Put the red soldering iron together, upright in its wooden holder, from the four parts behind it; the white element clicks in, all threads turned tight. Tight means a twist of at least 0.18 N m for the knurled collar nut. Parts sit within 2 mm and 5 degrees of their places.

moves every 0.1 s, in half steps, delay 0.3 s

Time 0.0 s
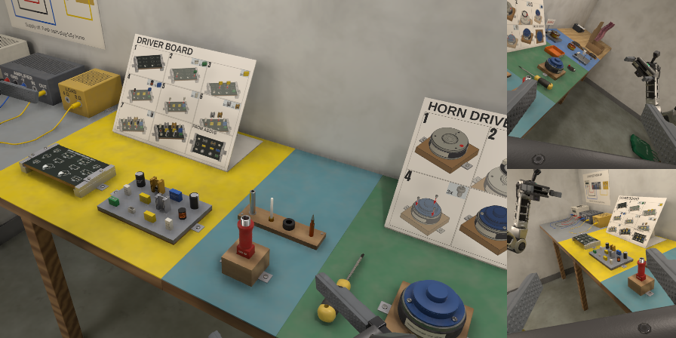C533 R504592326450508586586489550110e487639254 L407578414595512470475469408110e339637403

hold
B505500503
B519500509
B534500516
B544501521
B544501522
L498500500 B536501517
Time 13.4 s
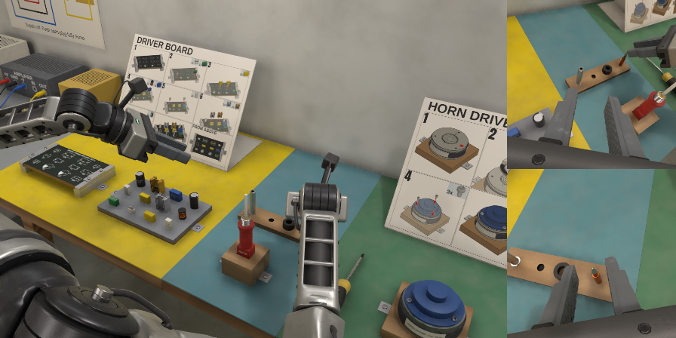C533 R533656441510567573599499487030e515632332 L468622447578556526532500405030e356612439

R500534508
R500516504
hold
R502500500
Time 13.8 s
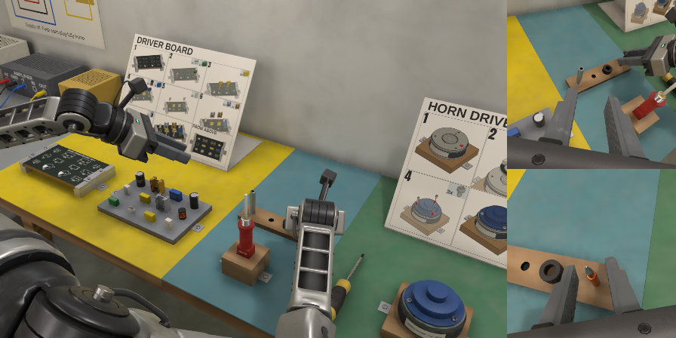C533 R534666444510567573599499487030e512634334 L468622447578556526532500405030e356612439

hold
hold
hold
R500500500500502500470
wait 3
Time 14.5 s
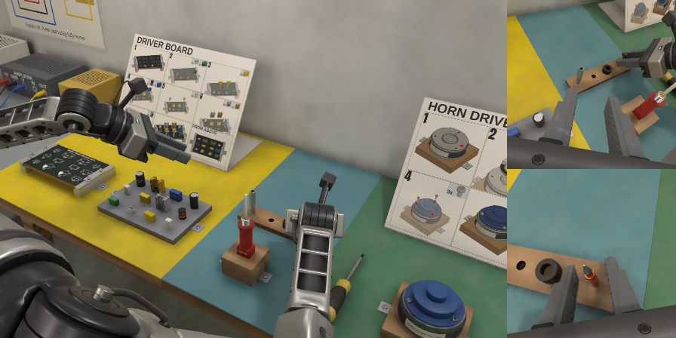C533 R534667444510567573599499487030e512634334 L468622447578556526532500405030e356612439

R500490500
R500476500
R496452498500498500500e506494500
R488428494
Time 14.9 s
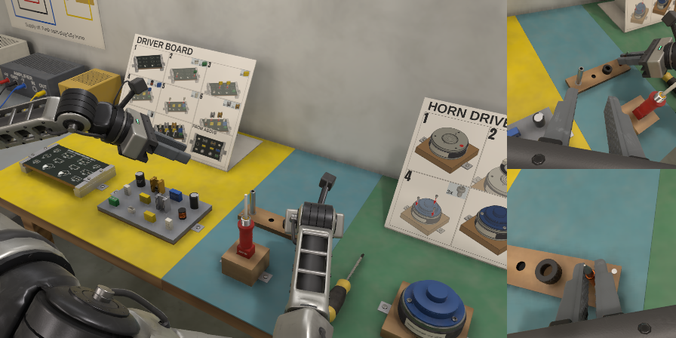C533 R534667444510567573599499486009e512634334 L468622447578556526532500405030e356612439

R480412487500496500500
R473404483500492500500
R469402481500492500500
R465400481500492502500
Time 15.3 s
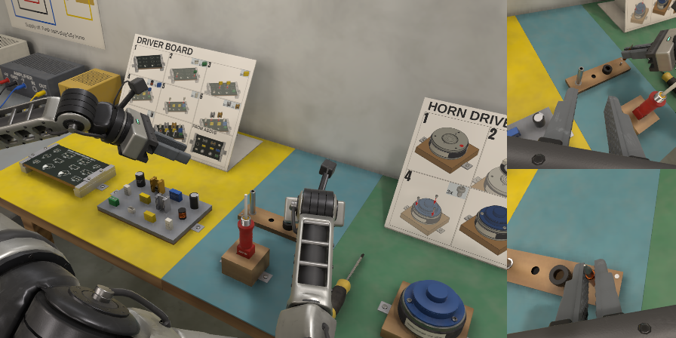C533 R532654443510567573599499487009e515632334 L468622447578556526532500405030e356612439

R461404477498492502500
R453410472500490500500
R441426466500488500500
R426450455500488500500e502500496
